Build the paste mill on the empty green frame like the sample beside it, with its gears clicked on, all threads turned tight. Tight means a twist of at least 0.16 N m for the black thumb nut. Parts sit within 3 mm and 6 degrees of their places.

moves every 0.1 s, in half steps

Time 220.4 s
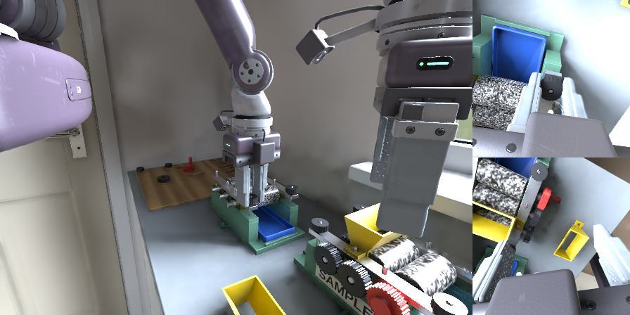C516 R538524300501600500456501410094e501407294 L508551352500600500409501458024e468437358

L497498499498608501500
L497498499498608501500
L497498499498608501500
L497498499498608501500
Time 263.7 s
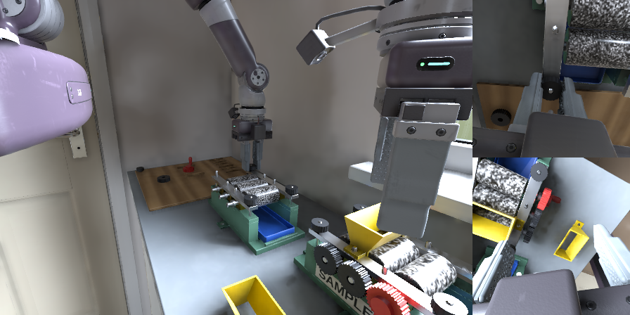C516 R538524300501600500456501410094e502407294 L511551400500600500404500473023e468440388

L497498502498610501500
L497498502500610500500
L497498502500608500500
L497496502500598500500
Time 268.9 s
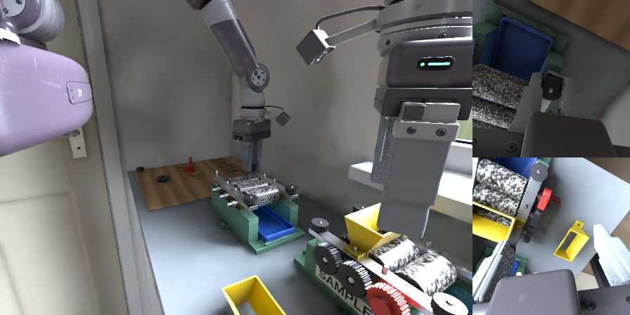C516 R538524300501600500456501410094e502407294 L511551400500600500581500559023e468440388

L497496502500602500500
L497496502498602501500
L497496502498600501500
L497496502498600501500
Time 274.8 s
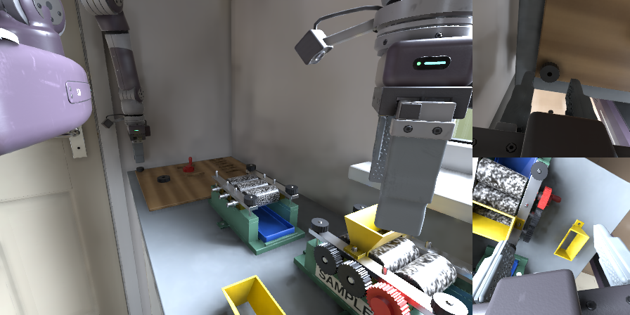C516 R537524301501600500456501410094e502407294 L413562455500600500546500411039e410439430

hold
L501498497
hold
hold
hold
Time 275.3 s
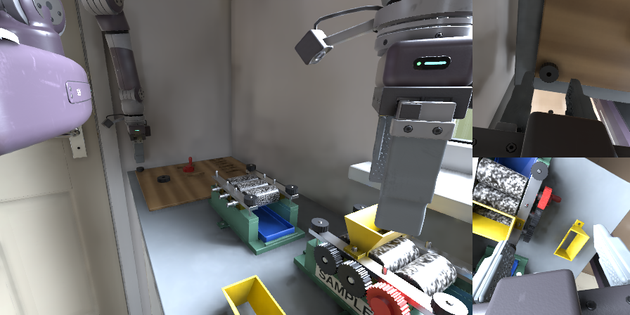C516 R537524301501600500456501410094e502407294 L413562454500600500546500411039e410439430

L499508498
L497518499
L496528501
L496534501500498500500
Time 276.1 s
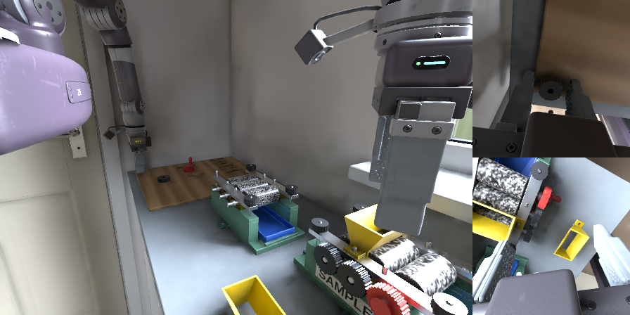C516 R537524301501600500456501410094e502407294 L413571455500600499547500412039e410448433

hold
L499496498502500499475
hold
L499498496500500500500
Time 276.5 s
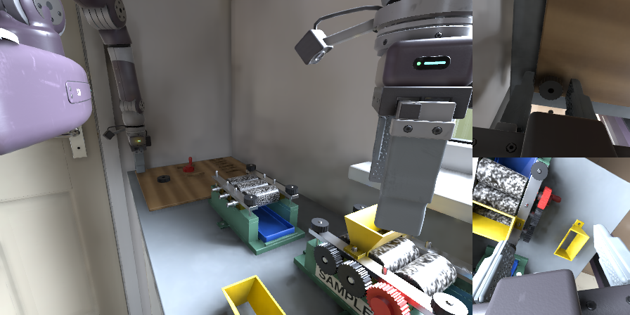C516 R537524301501600500456501410094e502407294 L413571455500600500547500412039e410447433

hold
L499498498
hold
hold
hold
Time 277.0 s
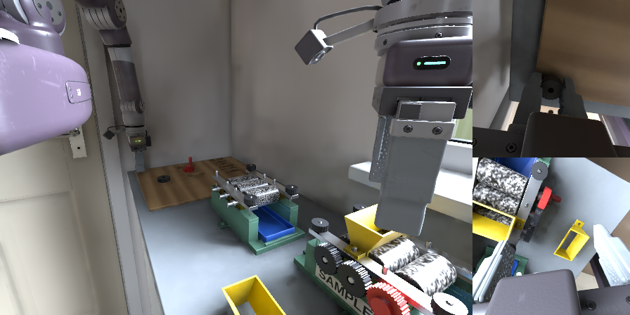C516 R537524301501600500456501410094e502407294 L413571455500600500547500411023e410448433

L501488497
L505476492500498500500
L522472479500490500500
L539474465500482500500
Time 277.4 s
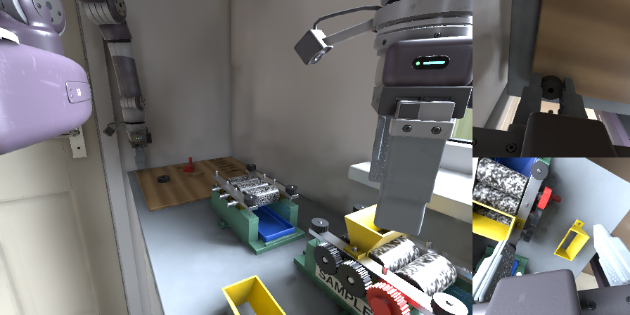C516 R537524301501600500456500410094e502407294 L415567453500600500550500413023e412444431

L555472449500474500500
L567468437500468500500
L572466431499466498500
L574466430499466498500e556466451
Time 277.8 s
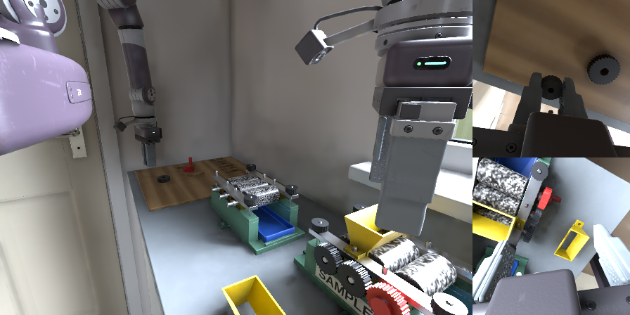C516 R538524301501600500456500410094e502407294 L429561441499600501568501426023e423436424

L573468433499466498500e555470445
L573468436499466498500
L573468433497466499500
L573466433497466499500
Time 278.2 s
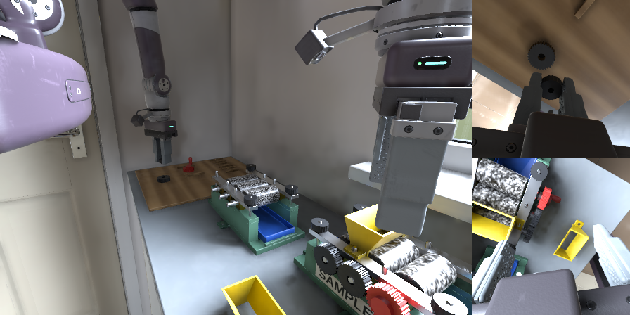C516 R537524301501600500456501410094e502407294 L446554426499600501584501446023e435429412

L574466435499466498500
L574466435499466498500
L575468432499466498500
L573468433499466498500
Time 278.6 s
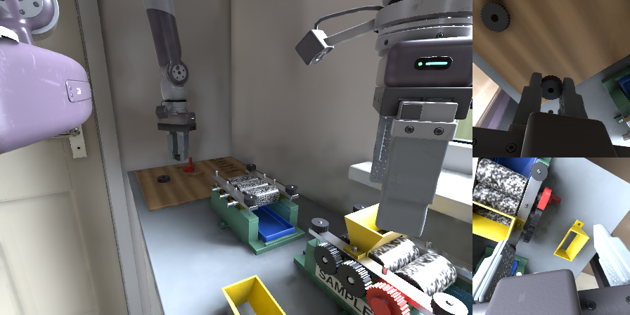C516 R537524301501600500456501410094e502407294 L462547412500600501595501470023e445423399

L574466435499466498500
L576466434499466498500
L574468435497466499500
L570470440497468499500
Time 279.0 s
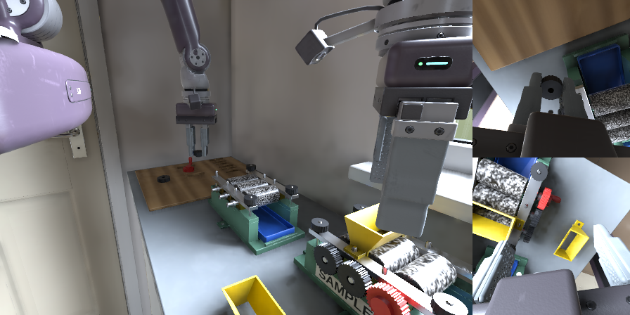C516 R538524300501600500456501410094e502407294 L479540397500600501600500495023e451419387

L557476448499472498500
L544482462499480498500
L525496479499488498500
L509510492
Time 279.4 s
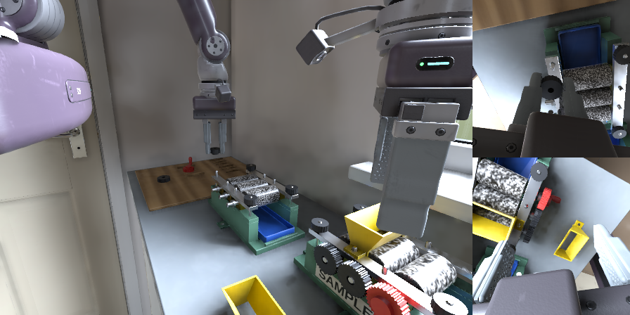C516 R538524300501600500456501410094e502407294 L489536388500600500599500511023e454419381

L502510499
hold
hold
hold
hold
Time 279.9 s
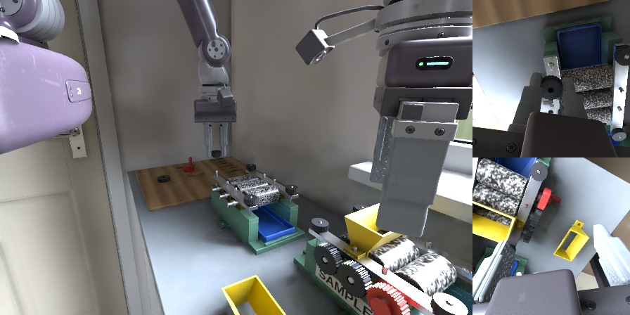C516 R538524300501600500456501410094e502407294 L489538388500600500599500511023e455420381

hold
hold
L497498502
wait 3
L497510499
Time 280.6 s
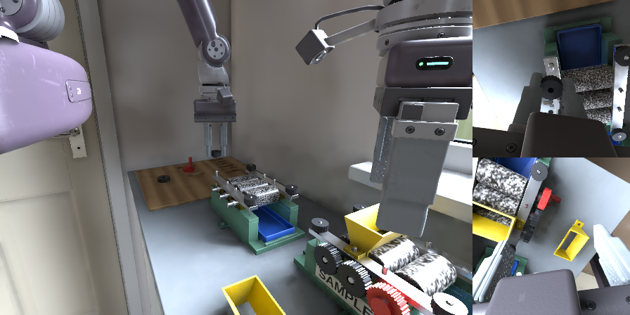C516 R538524300501600500456501410094e502407294 L489538389500600500599500511023e455420381

L497520499
L499528498
L499532498
L497526499
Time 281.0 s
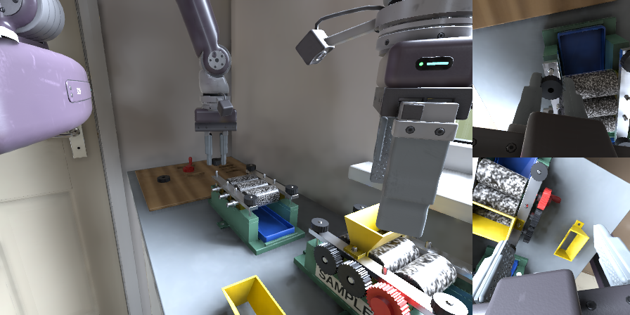C516 R538524300501600500456501410094e502407294 L489544388500600500599500511023e458425381

L497518499
L497516499
L497516499
L497516499
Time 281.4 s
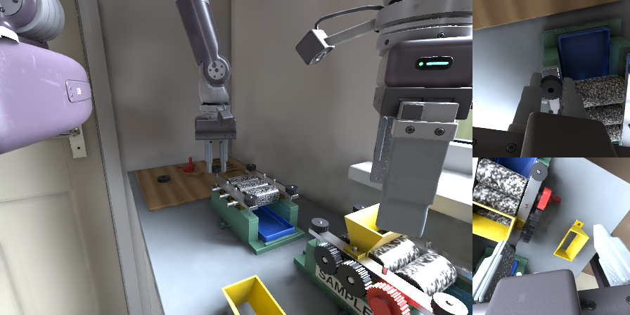C516 R537524300501600500456501410094e502407294 L489548388500600500599500511023e460428382

L497514499
L498508501
hold
hold
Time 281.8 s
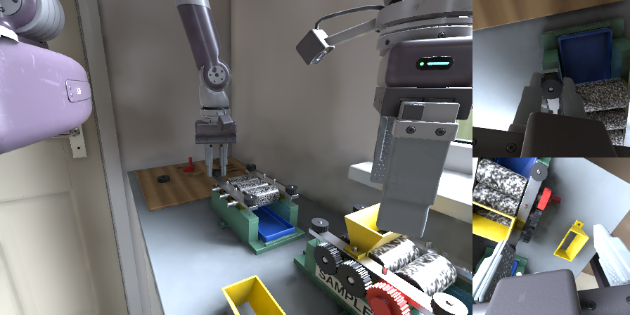C516 R538524300501600500456501410094e502407294 L489550388500600500599500511023e461430382

hold
Re500500500 L498500501500534500500e494506499
L498500501498570501500
L498500501498590501500
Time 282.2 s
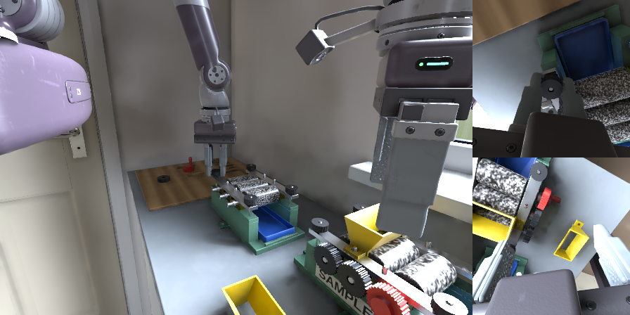C516 R537524300501600500456501410094e502407294 L489550388500600500599500485023e460430382

L498500501498600501500
L498500501498606501500
L498500501497608499500
L500500500499606498500
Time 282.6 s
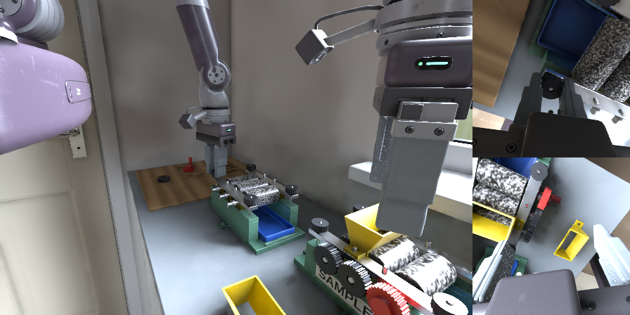C516 R537524300501600500456501410094e502407294 L489550388500600500560500420023e460430382

L500500500500608500500
L500500500500610500500
L500500500499608498500
L501500497497608499500
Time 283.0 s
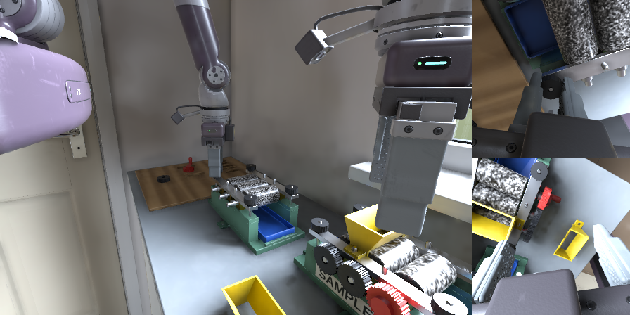C516 R537524301501600500456501410094e502407294 L489550388500600500483500401023e460430382

L501500497498606501500
L501500497498608501500
L501500497497608499500
L499500496497608499500
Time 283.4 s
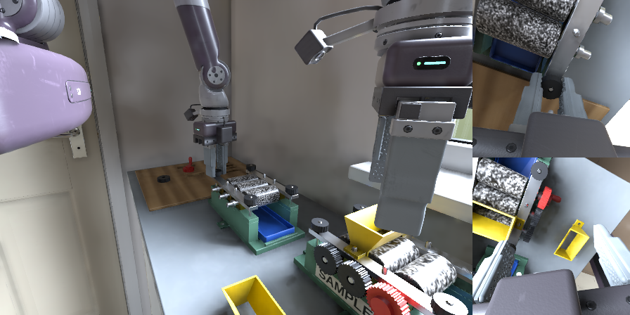C516 R537524301501600500456501410094e502407294 L489550389500600500417500444023e460430382

L499500496498608501500
L499500496498608501500
L498500497498608501500
L497500495498608501500
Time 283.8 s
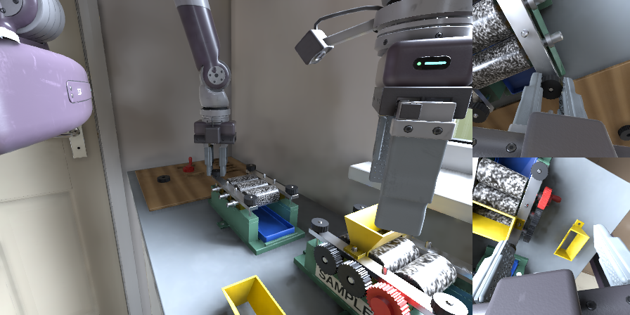C516 R537524301501600500456501410094e502407294 L489550389500600501402500522023e461430382

Re502500499 L497500495498606501500e494504499
L497500495498594501500
L497500495498580501511
L495500496498548501500
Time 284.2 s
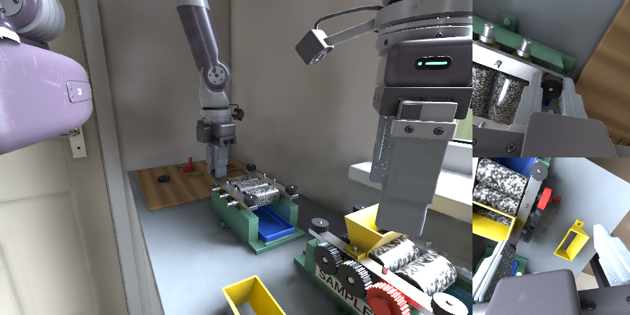C516 R537524301501600500456501410094e502406294 L489550389500600501440500580028e460430382

hold
hold
hold
L498498501
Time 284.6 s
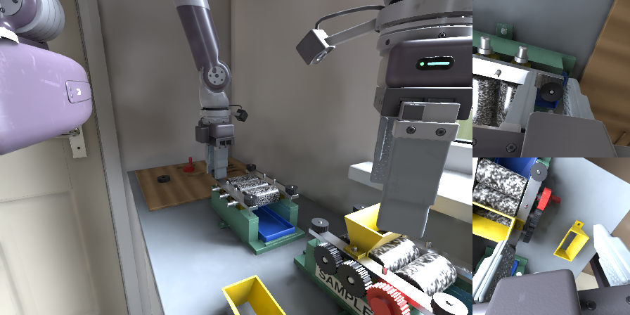C516 R538524300501600500456501410094e502406294 L489550388500600500447500584034e460430382

hold
hold
L497498499500466500500
L497498499500430500500
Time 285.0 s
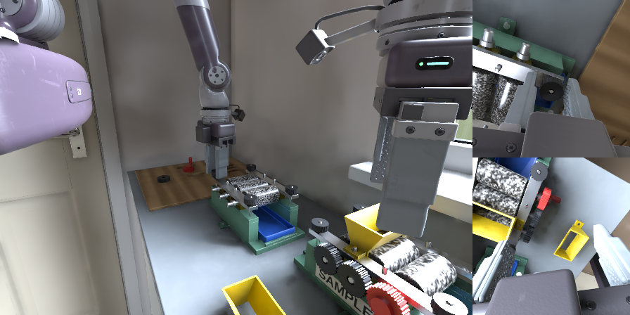C516 R538524300501600500456501410094e502406294 L489550388500600500432500573034e460430382

L498498501500408500500
L498498501502398499500
L497500499502394499500
L497500499500392500500
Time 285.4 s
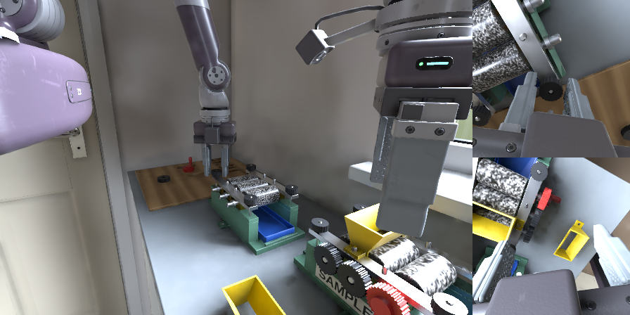C516 R538524300501600500456501410094e502406294 L489551388500600500400500504034e460430382

L497498499500392500500
L498498501500392500500
L498498501500390500500
L497498499501390502500
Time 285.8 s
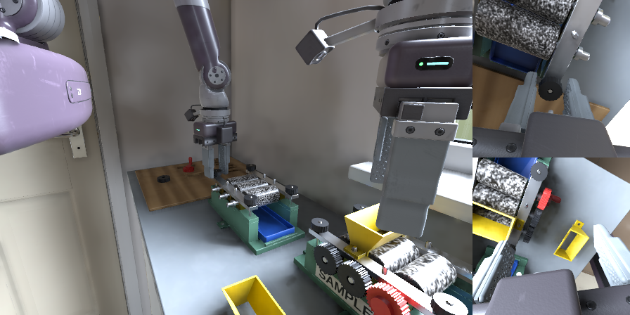C516 R538524300501600500456501410094e502406294 L489550388500600500429500429034e460430382

L497498499501392502500
L497498499502392499500
L497500499502392499500
L498500501500392500500
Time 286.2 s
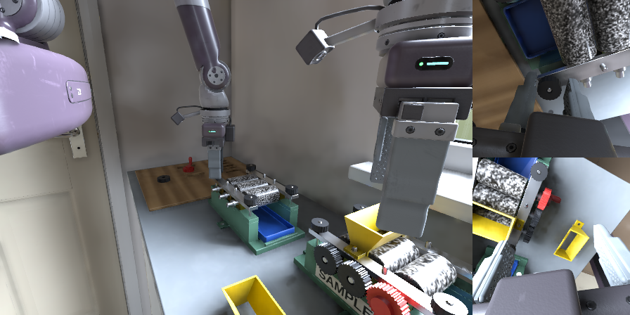C516 R538524300501600500456501410094e502406294 L489550388500600500504500400034e460430382

L498498501500390500500
L497498499500392500500
L497498499500392500500
L497498499500392500500
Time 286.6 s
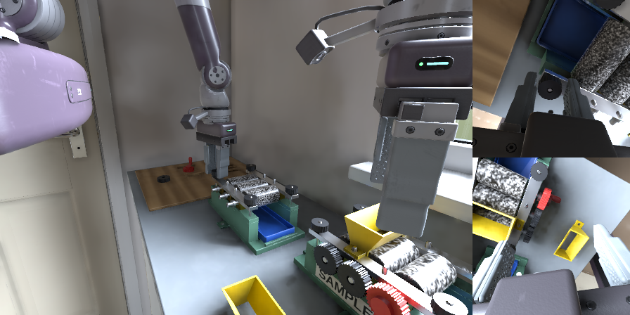C516 R538524300501600500456501410094e502406294 L489550388500600500577500436034e461430382

L497500499502392499500
L498500501502392499500
L498498501500392500500
Re502500499 L498498501500390500500e493504500
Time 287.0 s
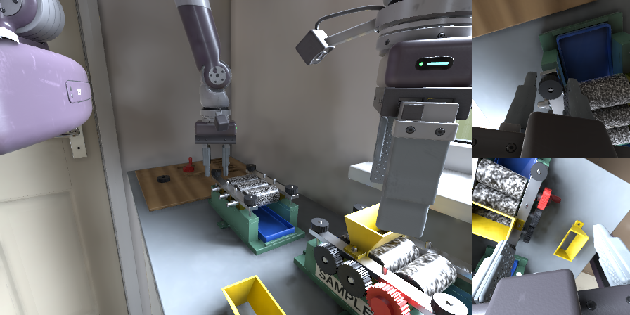C516 R538524300501600500456501410094e502406294 L489550388500600500599500513034e461430382

L497498499502392499500
L497498499502392499500
L497498499500392500500
L498498501500394500500
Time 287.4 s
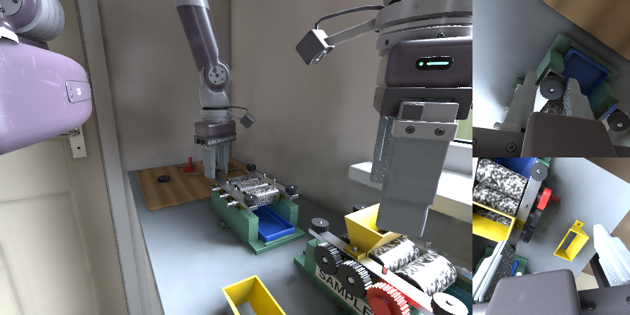C516 R538524300501600500456501410094e502406294 L489550388500600500558500582034e460430382

L498500501500402500500
L497500499502420499500
L497498499502454499500
L497498499500484500500
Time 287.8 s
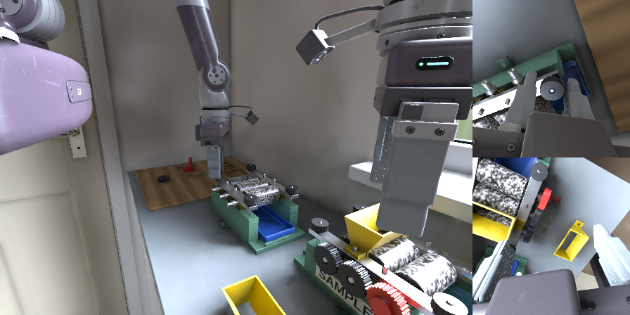C516 R538524300501600500456501410094e502406294 L489550388500600500513500599034e460430382

hold
L498498501500500500479
hold
hold
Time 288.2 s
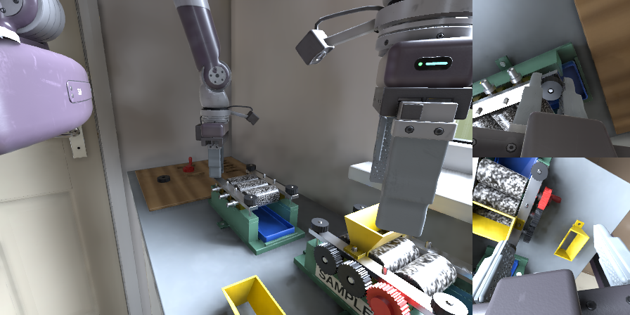C516 R538524301501600500456501410094e502406294 L489550388500600500512500599023e460430382

hold
L497498499500506500500
L497498499500536500500
L497498499500568500500
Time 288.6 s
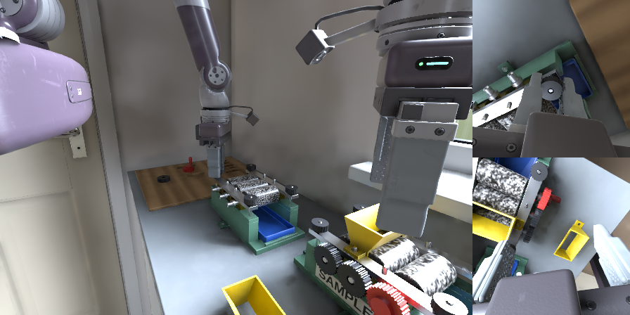C516 R538524300501600500456501410094e502406294 L489550388500600500531500595023e460430382

L497498499500590500500
L497498499498602501500
L497498499498608501500
L497498499497610499500
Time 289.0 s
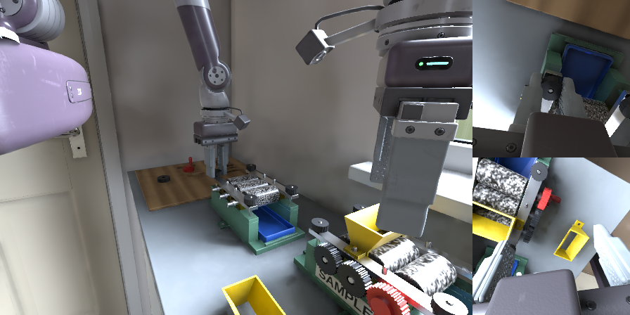C516 R538524300501600500456501410094e502406294 L489550388500600500584500555023e460430382

L497498499497608499500
L497498499498606501500
L497498499498608501500
L497498499498608501500
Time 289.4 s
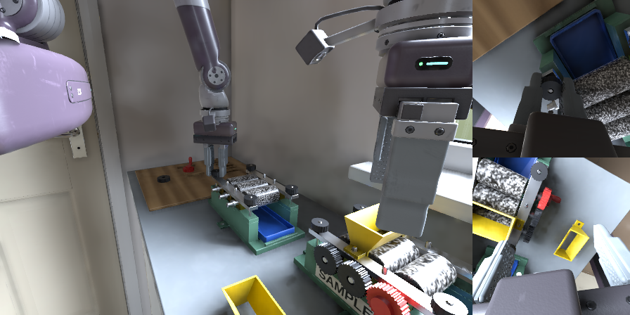C516 R538524300501600500456501410094e502406294 L489550388500600500594500466023e460430382

L497498499498608501500
L497498499498610501500
L497498499498610501500
L499498498498608501500
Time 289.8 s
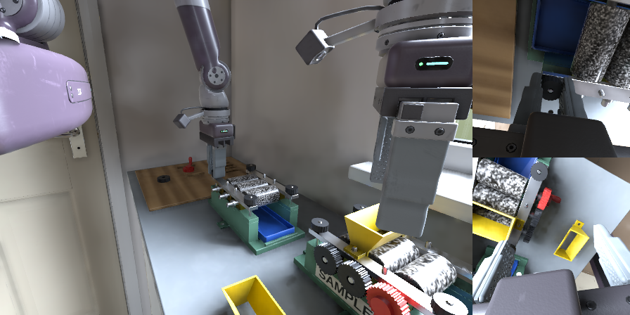C516 R538524300501600500456501410094e502406294 L489551388500600500538500407023e460430382

L499498498500608500500
L499498498500608500500
Re501500502 L499498498498608501500e494504499
L499498498498608501500
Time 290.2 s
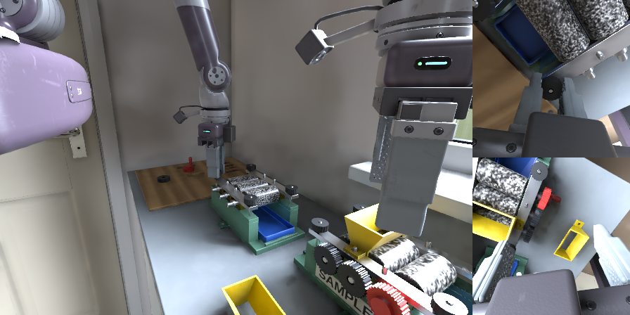C516 R537524301501600500456501410094e502406294 L489551388500600500458500409023e460430382

L499498498500610500500
L499498498498608501500
L499498498498608501500
L498498497497610499500
